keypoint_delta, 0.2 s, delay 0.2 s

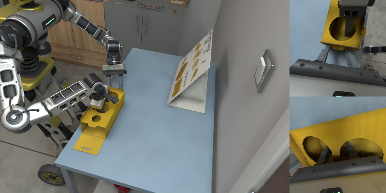R -150 714 739, 11 94 33, -21 34 -92, 49. L -108 672 830, 9 81 -59, -93 28 25, 51. Base. Camera 1537, 4 65 76, 100 -6 0

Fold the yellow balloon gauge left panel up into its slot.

R501475490500496507499501500 L506487509500504508501506508 B500500500
